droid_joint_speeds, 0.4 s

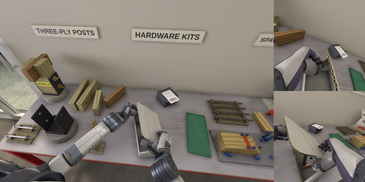R joints -5 12 -50 117 -33 -69 89, 408 16 128, 30 43 -85, 90 -43 11, 64, tips 15 11 125, 21 90 126, 4 90 125, -12 88 122, -27 89 109. L joints 1 25 -24 105 9 -38 93, 549 127 132, 39 -74 -55, -82 -55 16, 0, tips 16 -40 124, 22 -52 125, 4 -53 125, -13 -47 121, -27 -50 110. Torso joints 846. Base. Head 17 46. Camera 127 24 759, 67 21 -72, 30 -96 0

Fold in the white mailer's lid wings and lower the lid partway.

[0.02, -0.03, -0.07, -0.06, -0.10, -0.04, -0.09, 0.35, -0.001, -0.007, -0.001, 0.001, 0.003, -0.002, 0.000, 0.000, 0.000, 0.000, 0.000, 0.000, 0.000, -0.003, 0.000, -0.08, 0.01, 0.04, -0.11, 0.09, 0.33, 0.02, 1.00, 0.000, 0.000, 0.000, 0.000, 0.000, 0.000, 0.000, 0.000, 0.000, 0.002, 0.006, -0.004, 0.000, 0.000, 0.000, 0.000, 0.000, 0.000, 0.000, 0.00, 0.00]
